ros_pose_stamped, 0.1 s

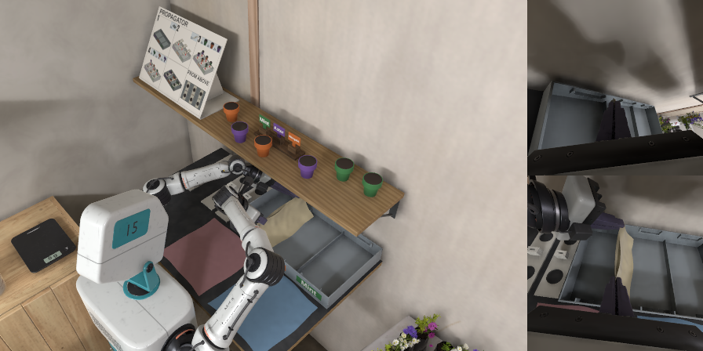R 550 -15 993, 57 -5 -82, -8 -100 1, 2. L 738 -19 987, 52 -68 -51, -5 -62 78, 2. Base. Camera -229 -747 2153, 55 51 -66, 68 -74 -1
right_pose: {position: {x: 0.5500, y: -0.0147, z: 0.9934}, orientation: {x: 0.953, y: -0.035, z: 0.301, w: 0.014}}
right_gripper: {position: 0.0020}
left_pose: {position: {x: 0.7384, y: -0.0190, z: 0.9871}, orientation: {x: 0.863, y: 0.098, z: 0.254, w: 0.425}}
left_gripper: {position: 0.0021}
base: {forward: 0.0000, left: 0.0000, turn_left: 0.000}

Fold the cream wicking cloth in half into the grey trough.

right_pose: {position: {x: 0.5514, y: -0.0009, z: 0.9854}, orientation: {x: 0.955, y: -0.030, z: 0.294, w: 0.032}}
right_gripper: {position: 0.0021}
left_pose: {position: {x: 0.7392, y: -0.0063, z: 0.9788}, orientation: {x: 0.874, y: 0.090, z: 0.259, w: 0.402}}
left_gripper: {position: 0.0010}
